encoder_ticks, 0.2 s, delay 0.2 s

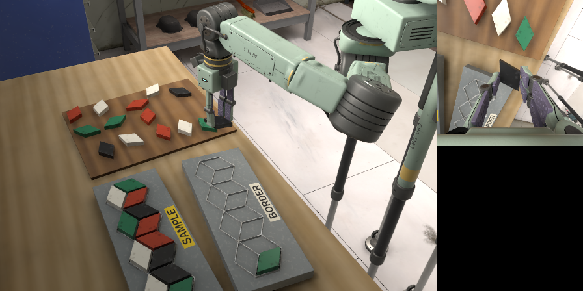R joints -65 106 71 125 66 95 -4, 590 -10 102, 0 -1 -100, -86 -51 0, 37. Torso joints 571. Camera 785 835 712, -17 -76 -63, -97 23 0
1310,3250,2859,3465,2801,3134,2000,37,571

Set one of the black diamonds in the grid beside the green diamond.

1156,3225,2858,3442,2824,3165,2159,0,571
